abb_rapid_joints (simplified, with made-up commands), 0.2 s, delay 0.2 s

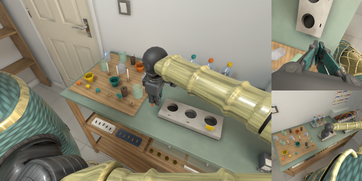R joints 124 61 66 137 99 80 -26, 520 -216 118, 11 2 -99, -98 -14 -12, 2. Torso joints 560. Camera 120 -429 627, 56 45 -70, 59 -81 -5
MoveAbsJ [123.6,61.4,65.9,137.3,99.0,79.6,-25.5], v10, fine, tool0;
g_MoveTo 1.7;
Set_torso [559.8];

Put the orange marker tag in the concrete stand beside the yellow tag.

MoveAbsJ [123.5,73.9,64.4,134.6,94.3,83.7,-38.5], v300, fine, tool0;
g_MoveTo 0.0;
